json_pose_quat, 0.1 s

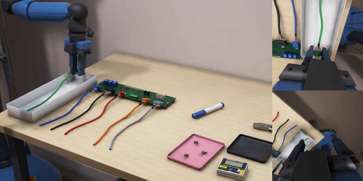R 528 57 163, 0 0 -100, 0 -100 0, 94. L 311 371 66, 8 -12 -99, -83 -56 0, 30. Camera 1896 79 723, -86 28 -42, 33 94 -4
{"right": {"position": [0.528, 0.057, 0.163], "rotation": [0.000, 1.000, 0.000, 0.000], "gripper": 0.094}, "left": {"position": [0.311, 0.371, 0.066], "rotation": [0.034, 0.880, -0.470, 0.061], "gripper": 0.030}}

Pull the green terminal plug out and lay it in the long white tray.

{"left": {"position": [0.311, 0.371, 0.038], "rotation": [0.008, 0.882, -0.471, 0.016], "gripper": 0.016}}
